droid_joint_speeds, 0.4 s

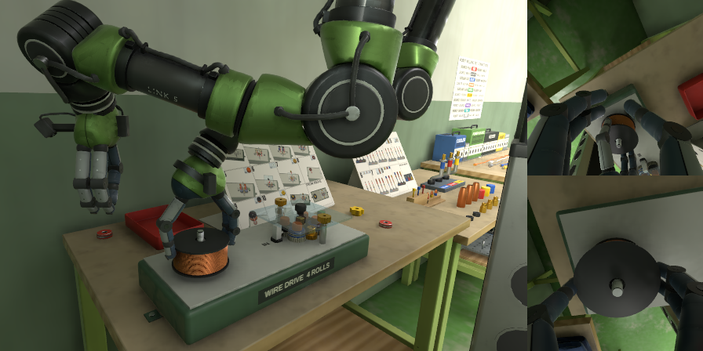R joints -61 15 76 9 -51 162, 341 261 108, 3 -1 -100, -26 -96 0, 90, tips 0 -52 145, 12 56 147, -12 56 147. L joints 33 -2 110 40 -99 108, 433 371 192, 0 0 -100, 67 -74 0, 22, tips 0 20 146, 12 -19 146, -12 -20 147. Torso joints 828. Base. Camera -65 609 360, 59 -77 -24, -79 -62 3

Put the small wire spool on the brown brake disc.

[0.00, 0.00, -0.03, 0.00, 0.02, -0.01, 0.39, 0.000, -0.062, 0.007, 0.000, 0.052, 0.000, 0.000, 0.055, 0.000, 0.00, 0.00, 0.00, 0.00, 0.00, 0.00, 0.83, 0.000, 0.000, 0.000, 0.000, 0.000, 0.000, 0.000, 0.000, 0.000, 0.000, 0.000, 0.000, 0.000]
